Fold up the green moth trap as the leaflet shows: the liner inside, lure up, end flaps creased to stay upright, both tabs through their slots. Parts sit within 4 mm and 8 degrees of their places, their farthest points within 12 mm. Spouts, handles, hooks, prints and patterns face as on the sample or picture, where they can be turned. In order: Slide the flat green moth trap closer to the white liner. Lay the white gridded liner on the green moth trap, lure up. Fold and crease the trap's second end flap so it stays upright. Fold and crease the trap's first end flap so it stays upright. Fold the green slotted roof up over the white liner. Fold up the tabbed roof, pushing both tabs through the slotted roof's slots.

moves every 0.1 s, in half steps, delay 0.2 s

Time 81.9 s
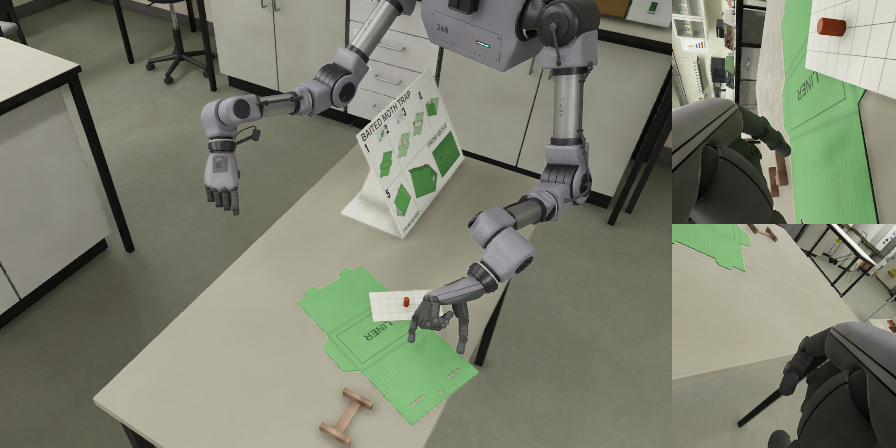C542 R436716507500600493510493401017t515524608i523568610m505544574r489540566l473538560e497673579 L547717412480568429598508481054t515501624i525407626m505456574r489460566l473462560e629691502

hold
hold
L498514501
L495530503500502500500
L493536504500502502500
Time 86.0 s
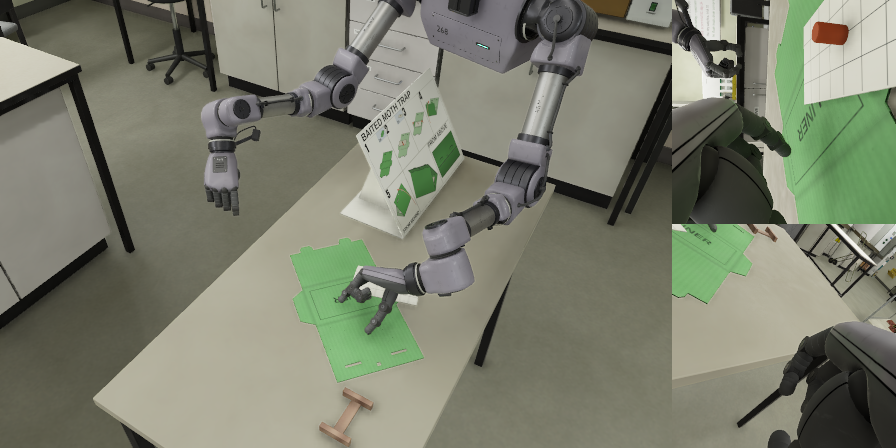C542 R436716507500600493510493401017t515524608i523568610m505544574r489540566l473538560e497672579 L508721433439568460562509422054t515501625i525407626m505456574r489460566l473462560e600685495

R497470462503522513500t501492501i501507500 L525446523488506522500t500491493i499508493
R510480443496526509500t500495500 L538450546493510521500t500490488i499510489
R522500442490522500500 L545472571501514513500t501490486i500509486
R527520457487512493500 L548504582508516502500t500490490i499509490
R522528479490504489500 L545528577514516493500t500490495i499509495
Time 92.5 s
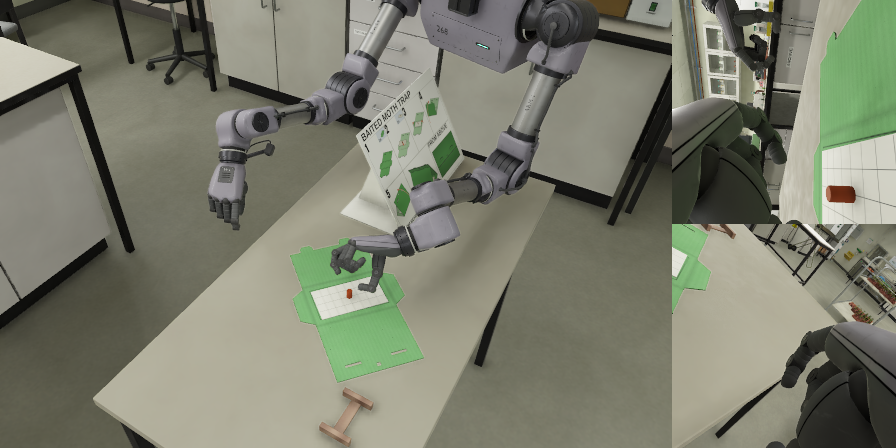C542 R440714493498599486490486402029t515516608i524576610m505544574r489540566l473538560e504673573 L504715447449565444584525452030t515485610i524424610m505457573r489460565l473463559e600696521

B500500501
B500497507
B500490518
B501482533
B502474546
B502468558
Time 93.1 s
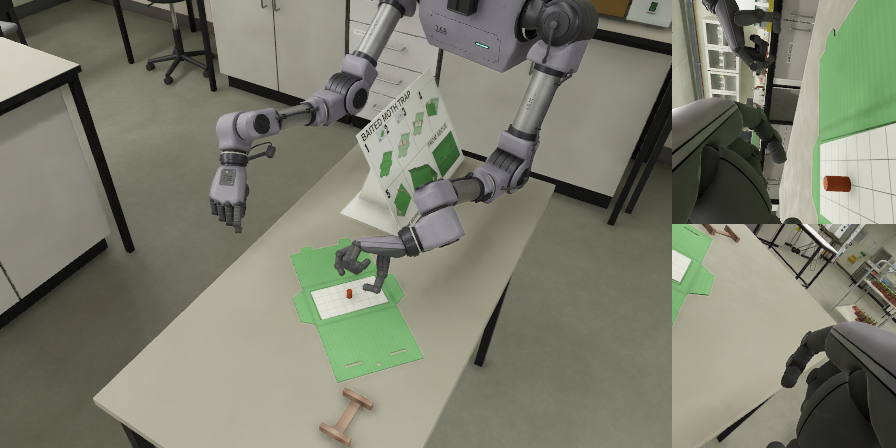C542 R442714490499599486493486401029t515516608i524576610m505544574r489540566l473538560e504673572 L507715446451565443585525454029t515484608i524423610m505457574r489460566l473463559e601696522

B503463566
B503460572
B504458576
L498500500 B504456579
B504456580
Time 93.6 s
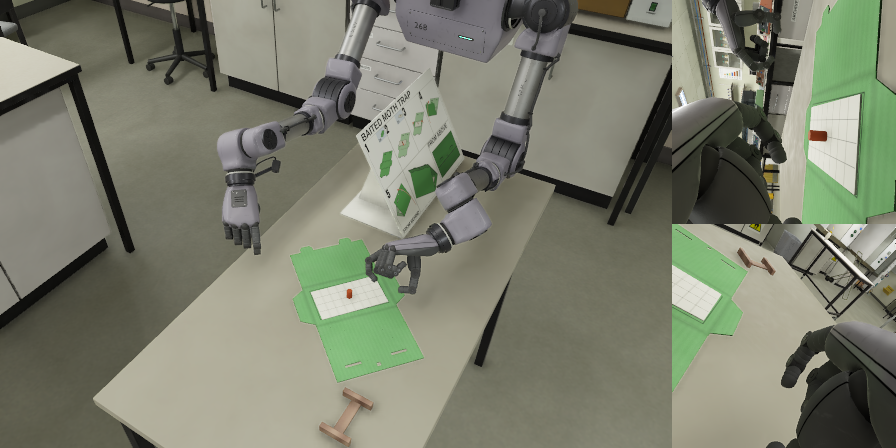C542 R453714471502599486515486402029t515516608i524576610m505544574r489540566l473538560e496673566 L527715443464566433593525474029t515484608i524423610m505457574r489460566l473463559e601696537

B504459575
B503463569
B503467560
B502472551
B501479538
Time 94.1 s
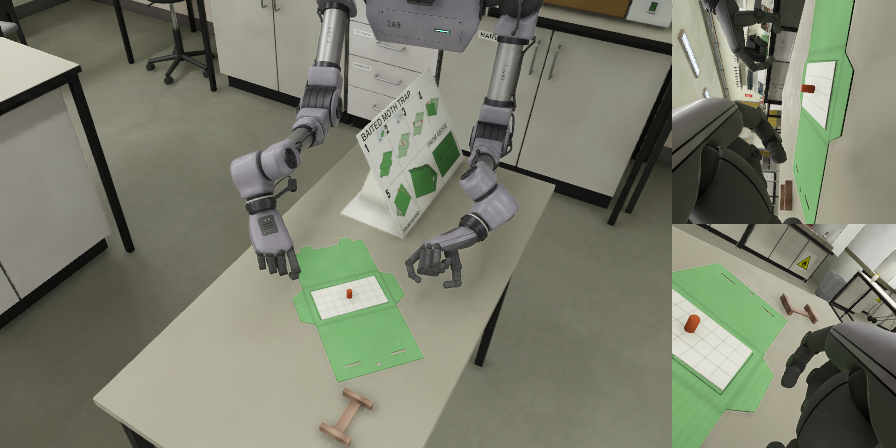C542 R473714453506599487541486410029t515516608i524576610m505544574r489540566l473538560e488673555 L551715445483565426597525500029t515484608i524423610m505457574r489460566l473463559e597696556

B500487525
hold
hold
hold
hold
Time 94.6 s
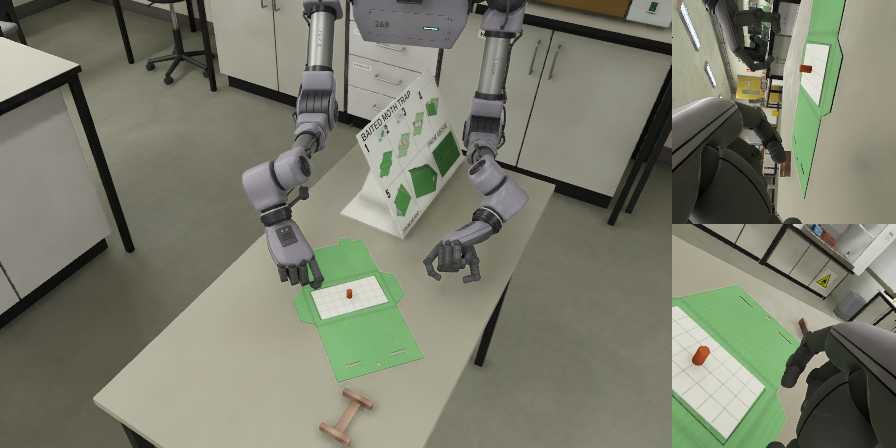C542 R481714447507599488550486414029t515516608i524576610m505544574r489540566l473538560e486673549 L560715448491565425596525510029t515484608i524423610m505457574r489460566l473463559e594696564

hold
R479486493501500506500 L484486480511494505500
R461474484499502512500 L467472457524486510500
R457482481499502512500 L449460440535480515500
R476506490 L441464445543478517500
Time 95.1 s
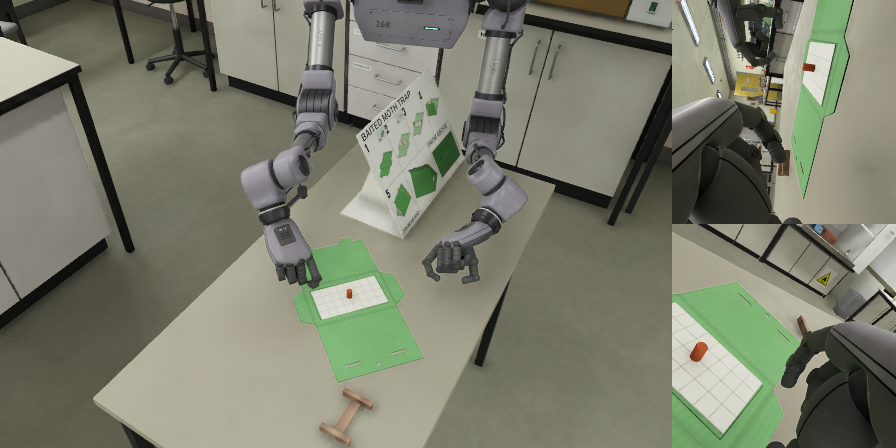C542 R479713447504599488550488414029t515516608i524576610m505544574r489540566l473538560e486673549 L558714445492569428595526514029t515484608i524423610m505457574r489460566l473463559e593695562

R515542508501498494500 L439476456545476517500
R539562518501498488500 L436492468546476515500
R537572517500498490500 L432510481548476514500
R520570509 L434528494549476512500
R506546501499500498500 L438550508547478509500
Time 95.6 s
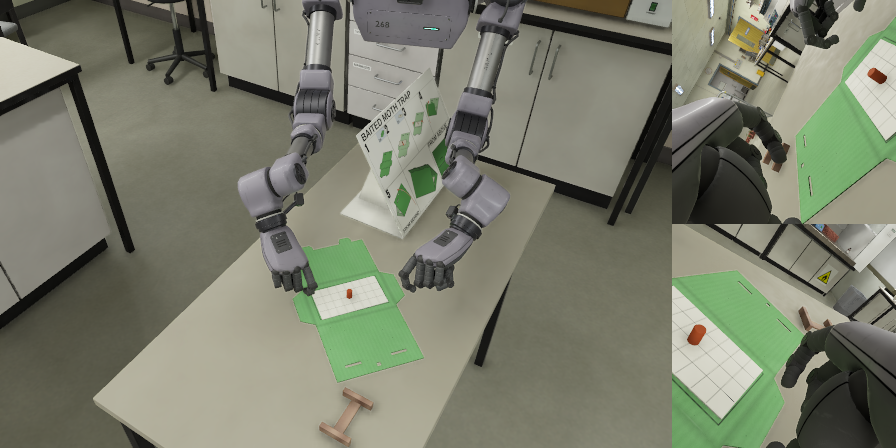C542 R479720447505599488550487414029t515516608i524576610m505544574r489540566l473538560e484672548 L542709434491590458586528543029t515484608i524423610m505457574r489460566l473463559e578684543

R500524500 L444566517544482507500
R500510500 L463574518530488503500
L483568510514494501500
L497550505
Rt500500501 L500528502
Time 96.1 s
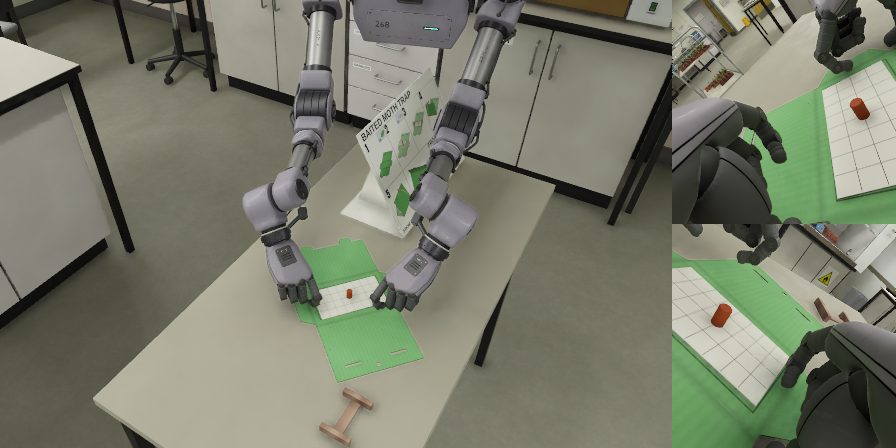C542 R480729447507599488550486414029t516516608i524576610m505544574r489540566l473538560e485672549 L529723438490599490576514563029t515484608i524423610m505457574r489460566l473463559e569673535

hold
L502504500
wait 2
R506502501 L495504503t500500501
R512502501 L491502504
R515502499 L486502505t500500501
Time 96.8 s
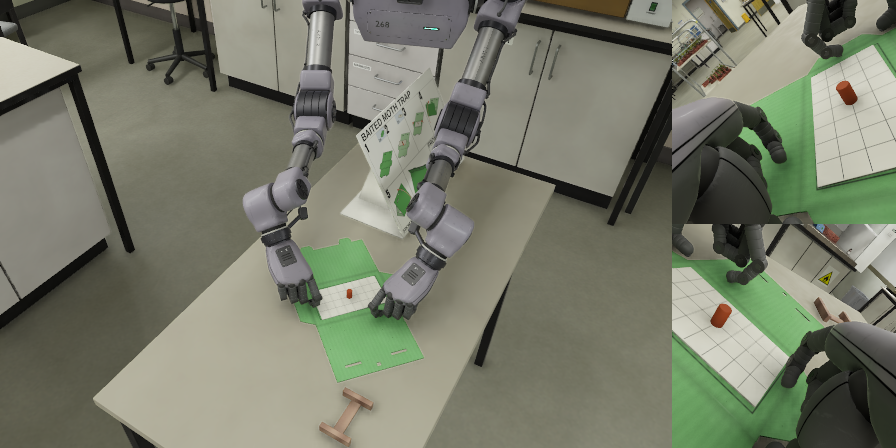C542 R480728447507599488550486414029t516516608i524576610m505544574r489540566l473538560e485672549 L528728438490599491576514564028t516484608i524423610m505457574r489460566l473463559e569673534

R512502503 L486504505
R504502515t500501500 L486504505
R499502531 L485504504
R495502544t501501500 L480504505
R494502552 L476504505
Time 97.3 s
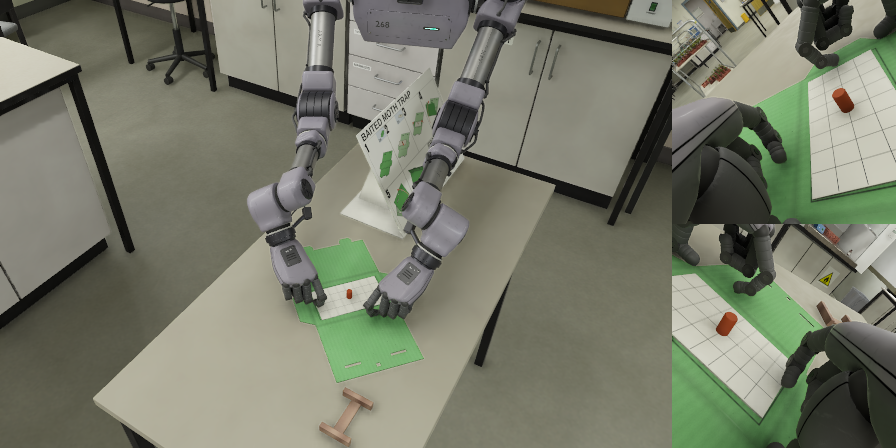C542 R483728448507599488550486415029t515516608i524576610m505544574r489540566l473538560e487676552 L525728439490599491576514564029t514484608i524423610m505457574r489460566l473463559e567672534

R495502554 L474504504t502499501
R495502552 L474504506
R497502547 L476504506t503499501
R497502536 L482504506
R494502523t501500500 L493504502
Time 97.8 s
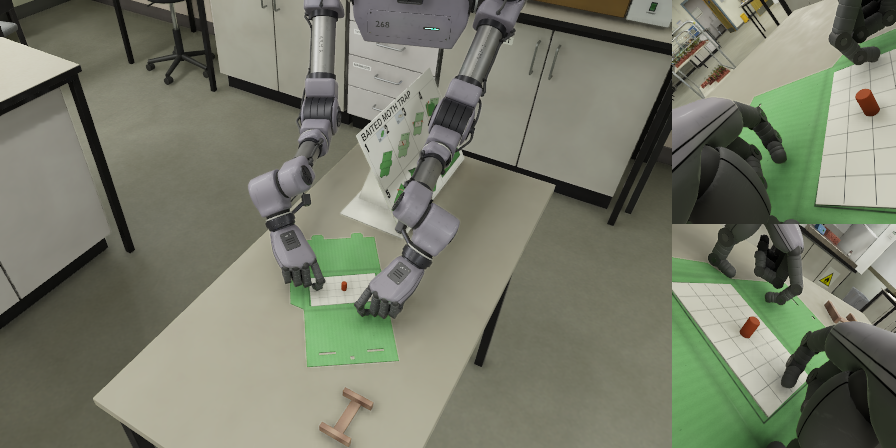C542 R481728461507599488550486415029t515517608i524576610m505544574r489540566l473538560e488686564 L520728439490599491576513564029t514484609i524423610m505457574r489460566l473463559e564670533

R490498514 L504502499
R489490510 L509492496
R488478505 L512480495t501499500
R491464504 L510464494t500500499
R494458501 L507460496t499500499
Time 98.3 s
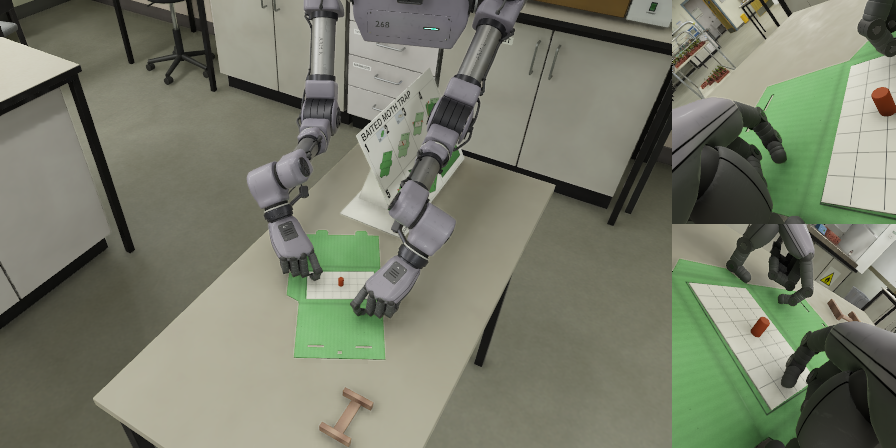C542 R480728466507599488550486414028t516517608i524576610m505544574r489540566l473538560e487688567 L519728439490599491576514564028t517483609i524423610m505457574r489460566l473463559e564669533

R498470501 L502470499
hold
hold
hold
R488480483503502503500t500503500i500498500 L511476497500502498500t499497500i500502500
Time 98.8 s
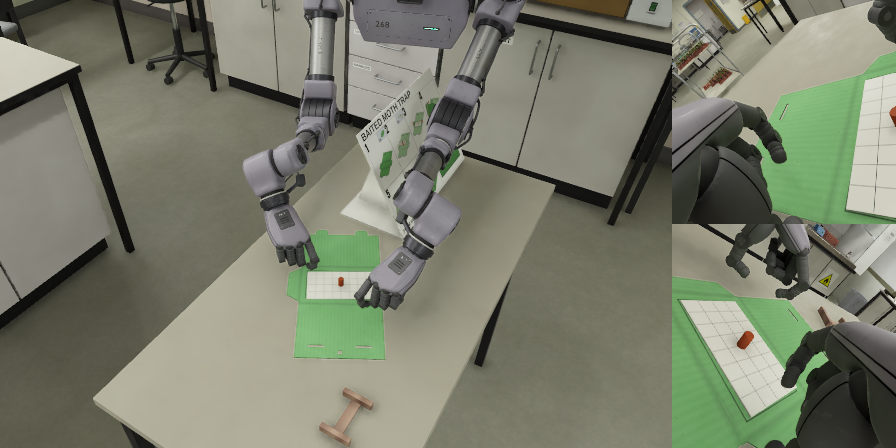C542 R478721466507599488550486414028t516517608i524576610m505544574r489540566l473538560e487687567 L521721438489599491576514564028t516483608i524423610m505457574r489460566l473463559e565670534

R474460465504500507500t499507500i499495500 L523454497501504494500t499493500i499505500
R462450445506492510500 L535444509502514490500t499490500i499508500
R462462437508482510500i500495500 L540456530505526489500t500491500i499510500
R479508452507470504500i499496500 L532492553506538493500t501500499i500502499
R500558473503464497500 L519528566505544497500t501492497i499509496m500500498r500499498l500499498
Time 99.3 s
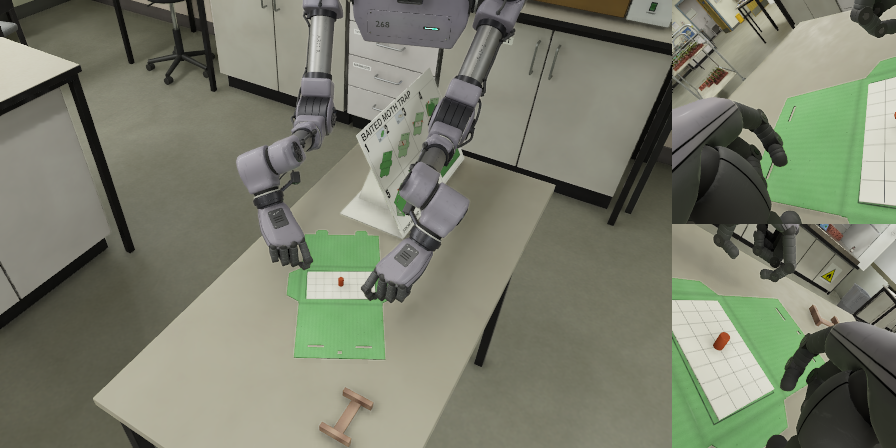C542 R474715460503599491552490415021t515522608i523572610m505544574r489540566l473538560e483682559 L525713439493599492579511561020t515477608i523428610m505457574r489460566l473463559e566670534

R507582496501472494500t501499499i500498499 L504556569503544503500t500504500i500502500m500500501r500500501l500499500
R505576503499486498500t501505498i500493497m500500498r500500498l500500498 L495568563502540507500t500501501i500502501r500500501
R502552500498496500500t500501500i500501500m500500501r500500499l500499500 L495568538502526507500t500501501i500499502l500500501
R502528499t500502500i500498500m500499500 L500560516t501492498i500508497m500499498r500500499l500500499
R500510498t499498501i500504502m500500501r500500501 L501542502t499500500i500500501m500499500r500499500l500501500
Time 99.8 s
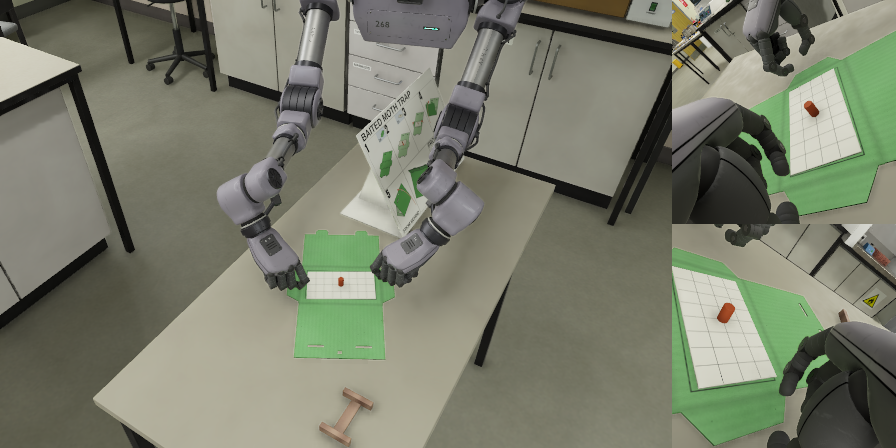C542 R472727454505600495570493429014t516526607i523565608m505544573r489540565l473538559e476668546 L529722455492600497596509527013t516474608i522436609m505457574r489460566l473462559e571678539

R500504500t500499501 L500522500500500500500t500498500i500501500r500499500
Rt500498501 L498508500t499502501i500496502m500500501r500500501
hold
hold
Lt499501502i500498501
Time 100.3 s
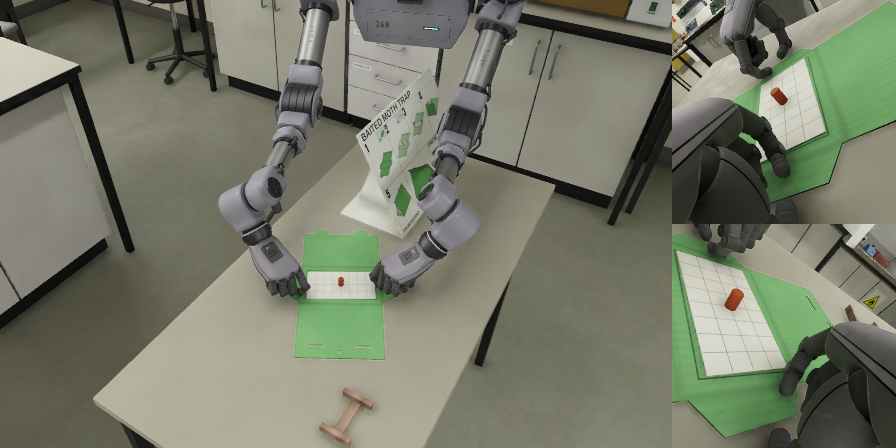C542 R472729453505600494570492429016t516525608i523568610m505544574r489540566l473537560e476667546 L529729456491600498596509525009t516471607i522437609m505456574r489460567l473463559e572678539

R501504502t499498501
R508502502 L491504502i500498501
R514502501 L485504501
R520504503 L487504503t500501501
R522502503502500500500
R518500502510500509500t501499501 L499506504i500500499
R514498501515500514500 Lt501500501
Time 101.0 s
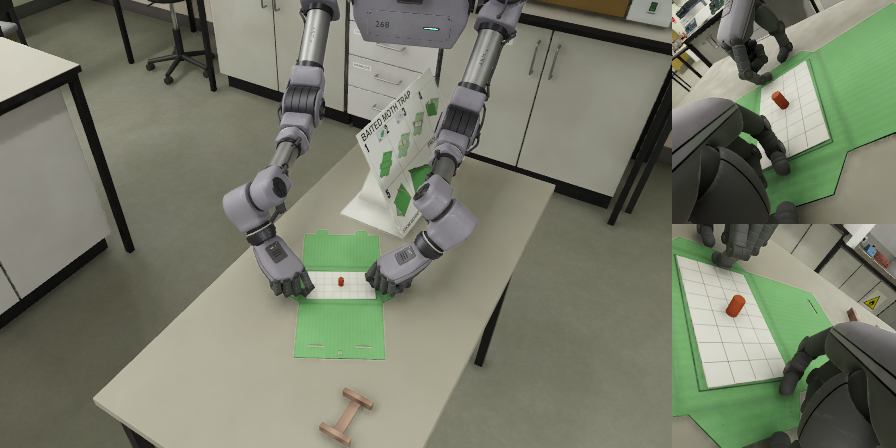C542 R475729453505600494570493429018t514524608i523568610m505544574r489540566l473537560e478668546 L527729455491600497596509525011t515472609i523435610m505456574r489460567l473463559e571677538

R512492501509500506500t503501500 Li500501500
R508486502497500495500t504503499 L499506504
R508482502488500489500t504504498 Lt501498501
R510482502487500485500t504505498 Lt501497501
R516486504490502481500t505506497
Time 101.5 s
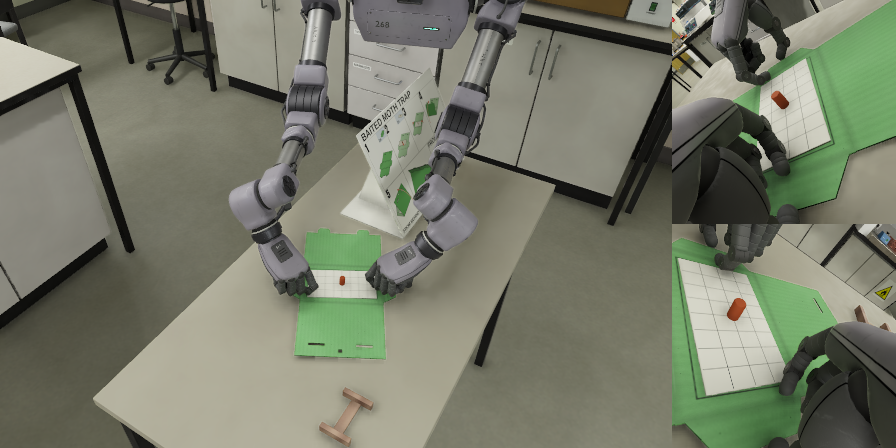C542 R476726453502600497570496429021t513520610i523568610m505544574r489540566l473537560e480668546 L527729455491600497596509525013t515474609i522436610m505456574r489460567l473463559e571677538

R520488503495502478500 Lt502496500
R527492500497500477500t506507497 Lt502495500
R531496499501500480500t506508497 Lt502493499
R537504501500500484500t507509496 Lt502492499
R541508502501502486500t509511496 Lt502490498
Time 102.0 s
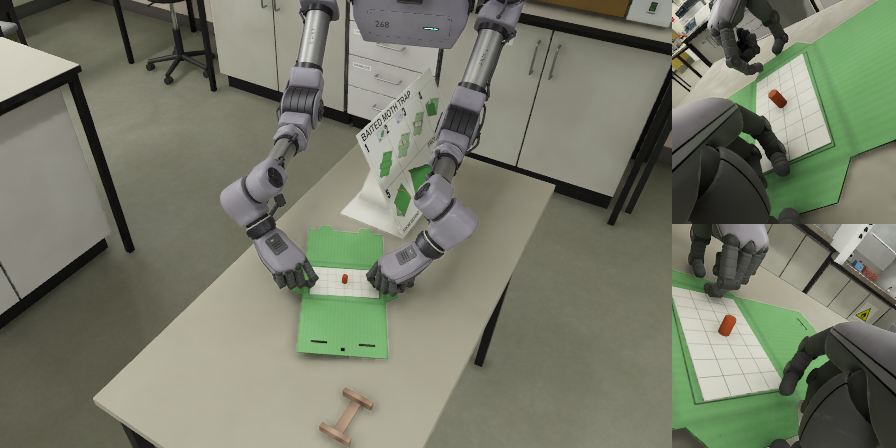C542 R478723453516598492569483429021t512520610i523568610m505544574r489540566l473537560e477670548 L528728455492600497596509525015t515476610i522436610m505456574r489460567l473463559e571677538

R538514503t507508496i500500501 Lt503489498
R538516503501500494500t505511495i500497501m500500498r500500499l500501499 Lt503488497i500499500
R538518503500500498500t505516494i500494501m500500497r500500497l500500497 Lt503487497
R532518504501500502500t506524489i499490499m500500497 Lt503486496i500497501
R526518504503500505500t508533483i499486496m500500497r500500497l500500497 L482508508t503485496
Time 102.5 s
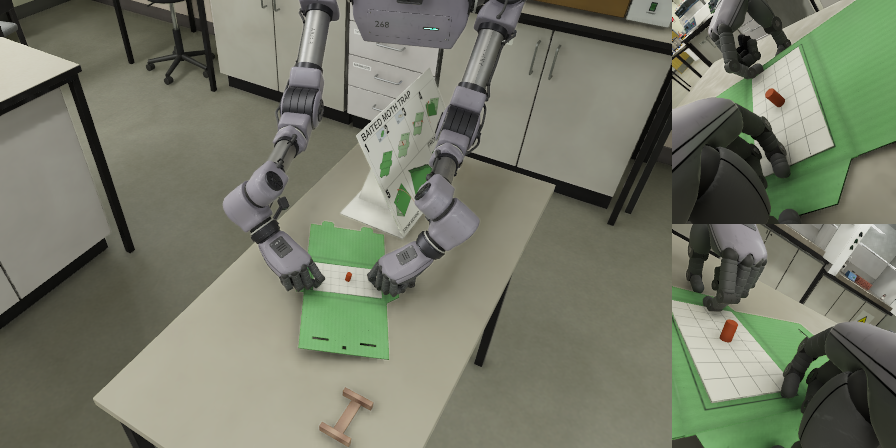C542 R483725453523597491567478430022t511517612i522563604m505544573r489540565l473538559e477670548 L528728455492600497596509525015t514477610i522438609m505456574r489460567l473463559e571677538

R521518505505500505500t508535481i499487497m500500497r500500497l500500498 L473508508502500500500t504484496i501496502
R515516506t507533482i499493503m500500497l500500498 L469504507505500487500t504484495
R509510506503500505500t507532482i499498509m500500497r500500497l500500498 L472500505508500477500t504483495
Rt504496498i502522515m500500506r500500505l500500504 L478494507503500488500i500496502
R511506505t504495498i502527515m500500506 L484488506499500506500
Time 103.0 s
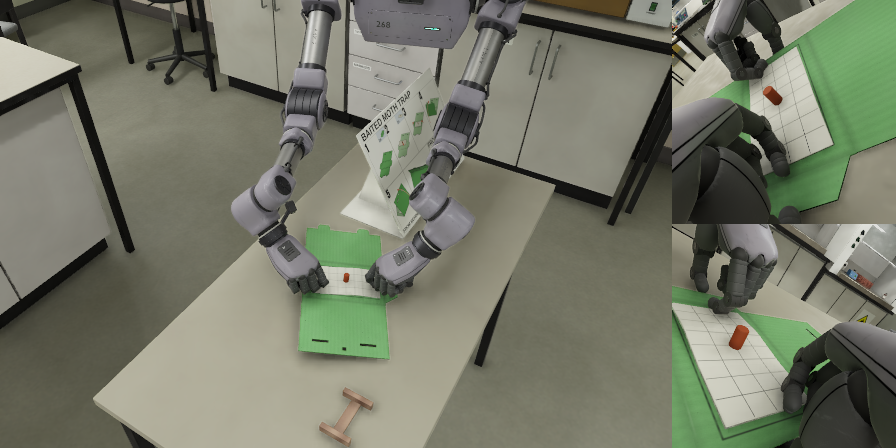C542 R485727453521597491567479429003t512528610i521548595m505544568r489540560l473537555e479671548 L527728455500600500597500525013t515475610i522437608m505456574r489460567l473463559e567674536

Rt505496497i503531516m500500506 L485482504495500519500t503484494
Rt507502495i502525510 L485480503496500524500i500497501
Ri501520509 L479482503498500526500
Rt507505495i501513508 L474484504500498527500t503486494
Rt507505495i500506506 L468488503501498523500
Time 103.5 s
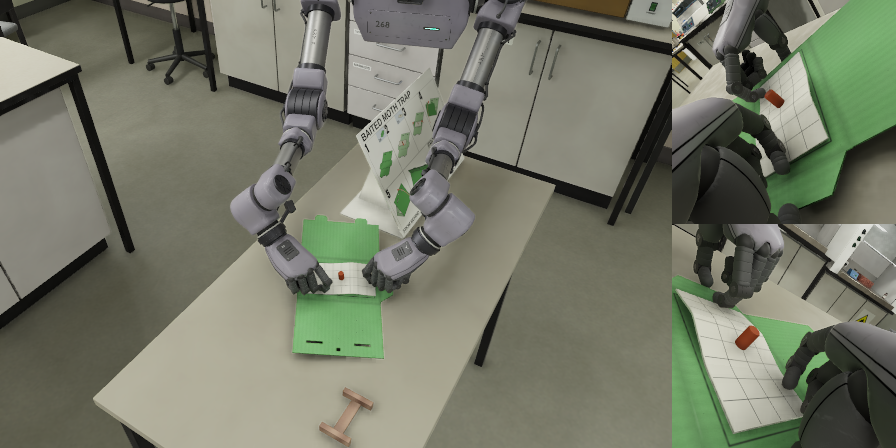C542 R485727453521597491568479429027t512520610i524579609m505543574r489540566l473537559e479671548 L525725455488599498596512524014t515474610i523434610m505456574r489460567l473463559e570677538

Rt508507495i500499504 L466492504499500520500i500499500
Rt508508495i499493503 L462498503500500516500i500500501
Rt509510496i499489502 L460502505501500515500i500501500
Rt509510496i499485500 L460504503
Rt509511495i498482498 L457510506t503485494i500503499m500500499r500500499
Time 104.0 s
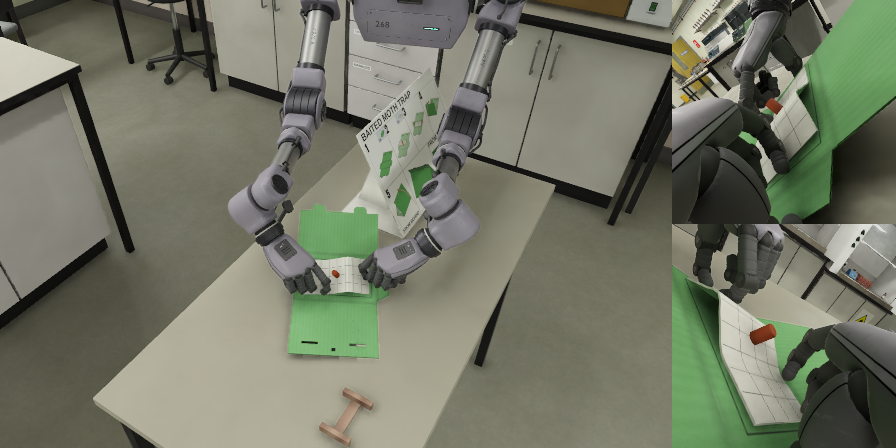C542 R484726453521597491567479429031t513519608i524586614m505543575r489540566l473537559e478671548 L521724455475597497594525525020t514481612i522435610m505456574r489460567l473463559e572678538

Rt509512496i498480497 L455514508t502481492i499508496m500500497r500500497l500500498
Ri498477496 L455518508501500502500t503474489i499513494
R518506509i498475494 L459520508502500500500t504465483i499517490m500500497r500500497l500500497
R517502508506500501500t510515495i498474494 L463522509500500502500t504462482i499514493m500500497r500500497
R517502508i498476494 L465518510500500502500i499507499m500500497r500500497l500500498
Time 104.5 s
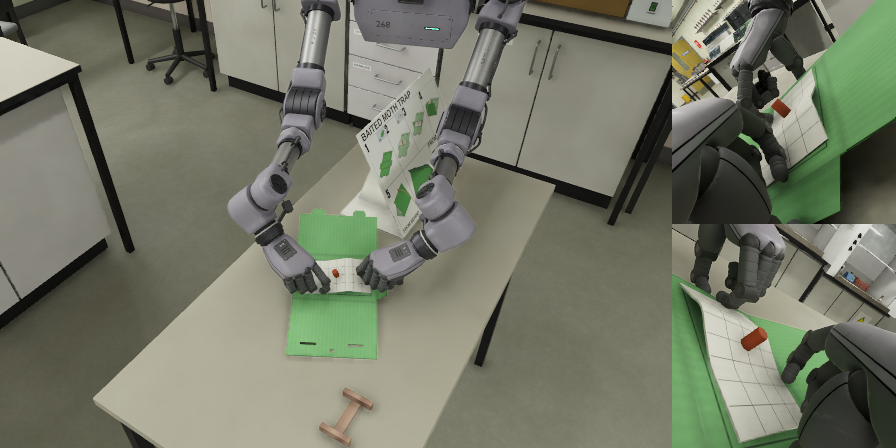C542 R484726452522597490567477430033t513514611i524578611m505543575r489540566l473537559e478671548 L519725455477597498594523525016t515483611i521449601m505456571r489460563l473463557e570676537

Rt511518494i498480495 L469516511t504469486i500500504m500500497r500500497l500500498
Rt511518495 Lt504490497i502479511m500500505r500500505l500500504
Rt511520494i499492501 Lt505491496i502473512
Rt512521494i500499504 Lt506491496i503469513r500500505
Ri500503506 Lt506490495i503470512m500500502
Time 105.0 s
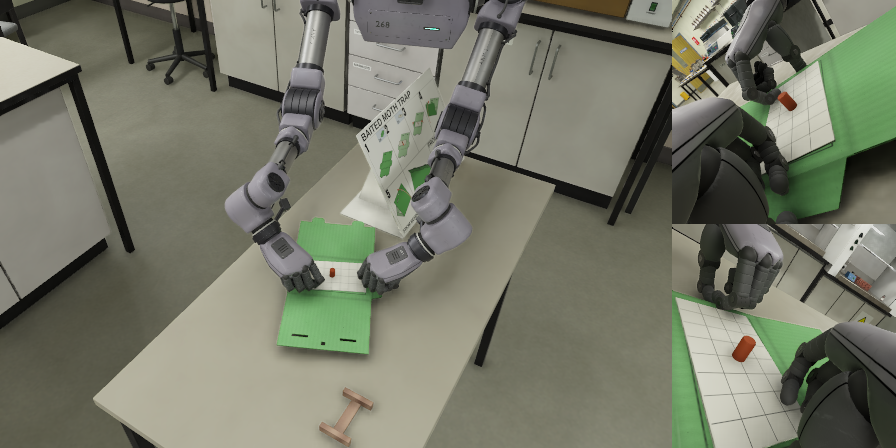C542 R483726453522597491568478430024t512510612i522555602m505543575r489540566l473537559e477671548 L519727455477597497594523525008t512477611i521452600m505456571r489460563l473463557e570676537

Rt513520494i501506508 L467506510t506491494i503469512
Ri501509508 Li503467512
Ri501511509 Lt507492494i503466512
Rt514518492i501514509 Lt507492494i503465512
Ri501514509 Li503466512
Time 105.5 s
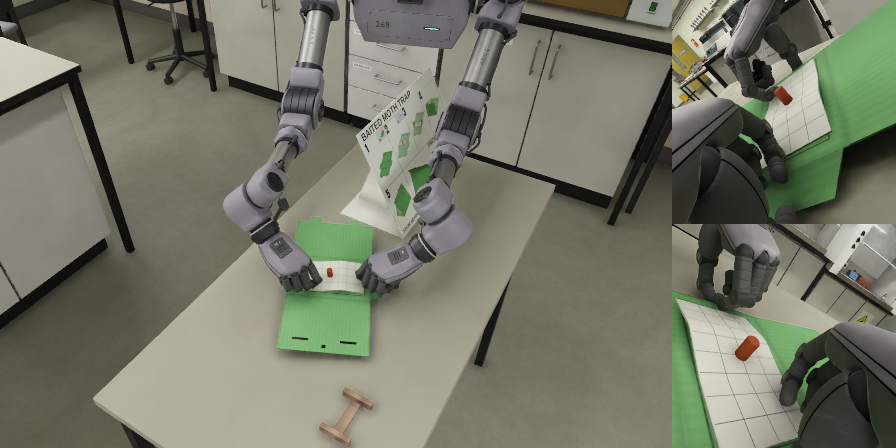C542 R481725453521597491568479430022t511513614i522557604m505543575r489540566l473537559e477670548 L519728455477597497594523524007t513473609i522445602m505456574r489460566l473463560e571676537

Rt516518491i501514509 Li503466512
Rt517518490i501513507 Lt508493496
Rt517519490i501511506 L461496509503498505500
R540506504505502495500 L469490511502500509500t507489494i501489501
R538502505505502495500 L474482512502500511500t506487493i500501500
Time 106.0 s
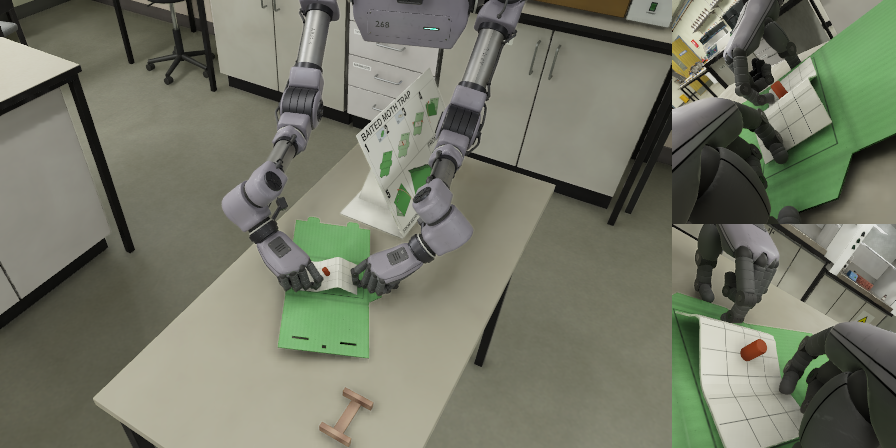C542 R481725453521597490568478430028t510515612i523572610m505543575r489540566l473537559e477670548 L519727454477597497594523524026t515476610i524414615m505456574r489460566l473463560e570676537

R530494503i500502504 L480476514t506485491i499508499
R522486503i500498502 L489470510t507481491i499512499
R509474498503502505500t510517495i499495499 L494472507502498499500t505477489i499514499
R503470497502502511500t508516496i500492498 L497470503502500492500t503476488i498517498
R500472498501502513500t505515497i499491497 L501472504501500488500t502476489i498519497
